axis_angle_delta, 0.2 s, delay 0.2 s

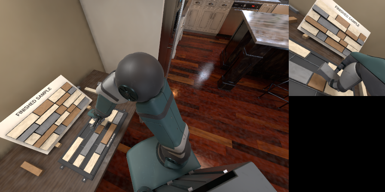R 382 339 920, -6 7 -100, 80 61 -1, 12, tips 15 28 124, 15 65 125, 6 45 63. Base. Camera 10 149 1573, 57 -20 -80, -33 -94 0

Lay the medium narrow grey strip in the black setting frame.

position: -6.7 8.1 0.3; rotation: 0.51 0.43 0.74 7.5; gripper: 0.0; thumb: 0.2 1.8 -0.5; index: 0.3 -1.8 -0.6; middle: 0.0 0.0 0.0
